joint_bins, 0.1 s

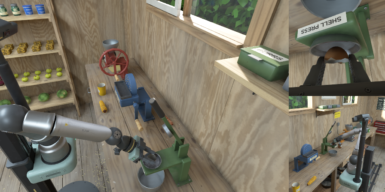R joints -79 -34 -103 121 -97 17 68, 511 -324 1060, 72 -27 -64, 36 93 0, 43. Torso joints 512. Camera 296 -800 1797, 28 76 -59, 94 -34 0

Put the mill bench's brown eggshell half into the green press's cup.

127 128 128 128 128 128 128 127 128
